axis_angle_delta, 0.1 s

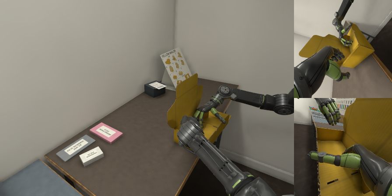R 500 -165 818, -6 48 -88, 76 59 27, 51, tips 108 7 80, 21 66 126, 4 81 125, -12 81 121, -33 58 108. L 553 50 901, 44 -33 -84, 20 94 -26, 55, tips 15 -12 124, 21 -81 126, 4 -82 125, -13 -82 122, -28 -84 109. Base. Camera 422 644 1396, 41 -79 -46, -90 -44 -4

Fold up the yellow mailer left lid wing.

right position: -0.1 0.1 -1.1; rotation: -0.27 -0.94 0.23 1.3; gripper: 5.4; thumb: -1.3 -0.3 1.6; index: -0.1 0.1 -0.1; middle: 0.0 0.0 0.0; ring: 0.0 0.0 0.0; little: 0.0 0.0 0.0
left position: 0.8 3.4 0.5; rotation: -0.54 0.64 0.55 9.0; gripper: 5.5; thumb: 0.0 0.0 0.0; index: 0.0 0.1 0.0; middle: 0.0 -0.1 0.0; ring: 0.0 -0.1 0.0; little: 0.0 0.0 0.0
base: 0.0 0.0 0.0
